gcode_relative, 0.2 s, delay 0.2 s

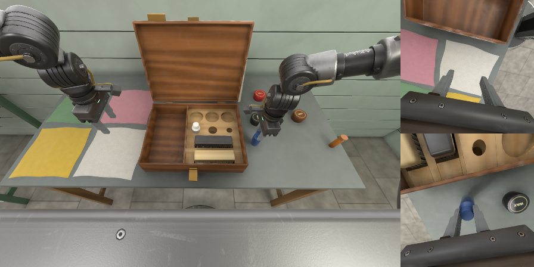R 459 -248 100, 0 0 -100, 100 0 0, 26. L 441 324 204, 0 0 -100, -100 1 0, 58. Base. Head 0 57. Camera 120 0 633, 54 0 -84, 0 -100 0

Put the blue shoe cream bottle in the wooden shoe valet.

T1 G91 G1 X3.4 Y6.7 Z32.3 A0.0 B0.0 C0.0 S0.0
